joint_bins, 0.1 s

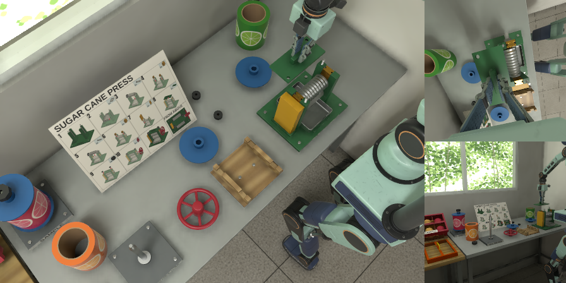R joints 8 11 8 117 -2 52 -93, 430 -9 1043, 1 0 -100, -100 -6 -1, 14. Torso joints 387. Base. Camera 42 625 1982, 32 -25 -91, -63 -78 -1

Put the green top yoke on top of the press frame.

129 128 127 136 128 121 125 12 128 128 128 128
